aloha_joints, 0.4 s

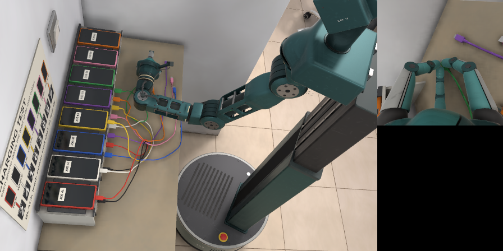R joints -12 20 70 -98 -83 -89, 560 -133 39, 28 -80 -54, -18 51 -84, 5, tips 0 -8 149, 11 6 151, -10 6 150. Torso joints 663. Base. Camera 205 733 1228, 7 -49 -87, -89 -41 17
[-0.210, 0.353, 1.216, -1.702, -1.447, -1.551, 0.03, 0.000, -0.008, 0.149, 0.011, 0.006, 0.151, -0.010, 0.006, 0.150, 0.663, 0.000, 0.000, 0.000]

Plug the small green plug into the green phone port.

[-0.210, 0.350, 1.237, -1.700, -1.444, -1.570, 0.00, 0.000, -0.009, 0.149, 0.005, 0.003, 0.147, -0.004, 0.003, 0.147, 0.663, 0.000, 0.000, 0.000]
